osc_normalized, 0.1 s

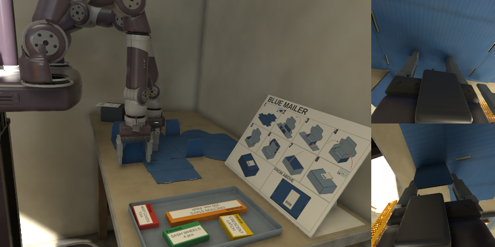R 307 -171 833, -1 0 -100, 100 0 -1, 86. L 412 -8 815, 0 0 -100, 0 -100 0, 71. Base. Camera 119 -1038 1235, 37 88 -29, 93 -37 8

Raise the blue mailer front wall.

[0.011, 0.087, 0.005, 0.000, 0.000, 0.000, -0.83, 0.000, -0.002, -0.003, 0.000, 0.000, 0.000, -0.52, 0.000, 0.000, 0.000]
